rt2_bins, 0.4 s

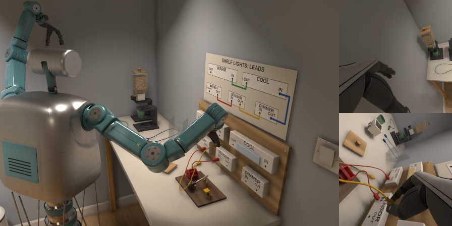R 277 -692 197, 25 -33 -91, 80 60 0, 1, tips 15 35 124, 16 58 126, 7 45 63. L 480 342 585, 0 0 -100, -100 0 0, 96, tips 15 12 123, 21 -106 124, 4 -106 125. Base. Camera -744 -841 706, 88 32 -34, 34 -94 0

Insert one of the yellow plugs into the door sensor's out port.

0 129 117 55 128 128 149 255 128 128 128 128 128 128 128 128 128 128 128 128 128 128 128 0 128 128 128 128 128 128 128 128 128 128 128 128
